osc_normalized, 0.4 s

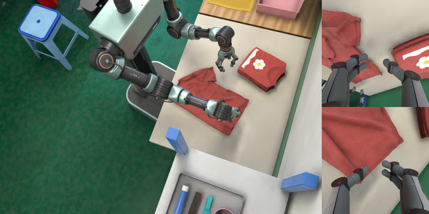R 635 -51 88, 9 27 -96, 58 77 28, 30, tips 0 -24 146, 12 23 147, -12 22 147. L 477 170 113, 21 -19 -96, 59 81 -3, 35, tips 0 26 146, 12 -25 147, -12 -26 147. Base. Camera 786 -478 1695, -29 16 -94, 82 55 -16

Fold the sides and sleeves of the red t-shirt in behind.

[0.001, -0.005, -0.001, 0.000, 0.000, 0.000, 0.53, 0.000, 0.000, 0.000, 0.000, 0.000, 0.000, 0.000, 0.000, 0.000, 0.001, -0.005, 0.001, 0.000, 0.000, 0.000, 0.45, 0.000, 0.000, 0.000, 0.000, 0.000, 0.000, 0.000, 0.000, 0.000, 0.146, -0.704, 0.390]
